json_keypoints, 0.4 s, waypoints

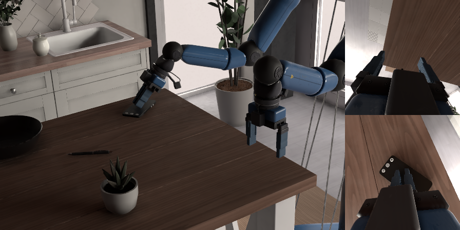R 743 -313 27, 64 -9 -76, -14 -99 0, 14. L 671 331 103, 0 0 -100, 19 -98 0, 94. Camera 1568 1433 854, -44 -80 -42, -86 50 -5
{"right": {"points": [665.4, -301.7, 117.8, 744.9, -296.0, 26.6, 740.2, -329.5, 26.6]}, "left": {"points": [669.9, 330.8, 222.7, 681.5, 275.0, 102.7, 659.5, 386.9, 102.7]}}

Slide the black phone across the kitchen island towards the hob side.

{"right": {"points": [665.6, -309.9, 112.5, 744.4, -304.8, 20.5, 739.5, -338.4, 20.7]}, "left": {"points": [671.1, 330.0, 222.4, 682.1, 274.3, 102.3, 661.0, 386.3, 102.5]}}
